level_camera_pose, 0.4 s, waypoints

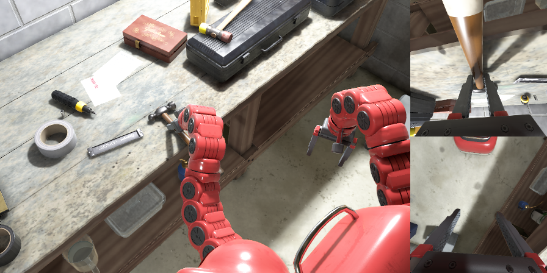R 364 935 617, 0 100 0, -92 0 40, 80. L -82 1025 797, -36 79 50, -79 3 -62, 23. Camera 1045, 2 81 59, 100 -2 0
R591734404500600500408500540080 L479756449464579550421503438023

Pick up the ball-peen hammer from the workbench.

L478756452478578558408503462000
